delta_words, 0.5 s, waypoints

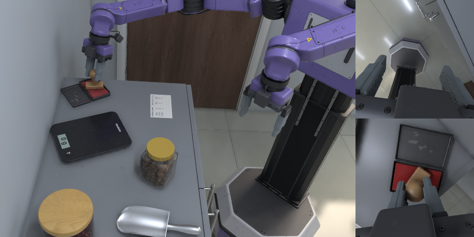R -205 814 1097, -14 97 -22, -84 0 54, 30. L 297 661 755, 0 100 0, -75 0 67, 94. Camera 884, 8 67 74, 99 -11 0

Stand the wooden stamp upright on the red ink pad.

R right 0 open 32 L right 0
